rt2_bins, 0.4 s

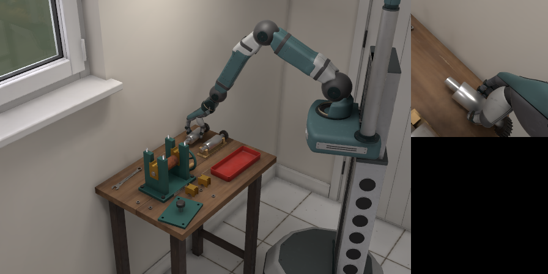R 638 -92 39, -6 12 -99, 94 -33 -10, 35, tips 15 22 124, 24 71 126, 6 71 126. Base. Camera 168 1896 1266, 18 -84 -52, -98 -21 0

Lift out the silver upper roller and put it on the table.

0 128 128 114 128 128 128 203 128 128 128 128 128 128 128 128 128 128 128 128
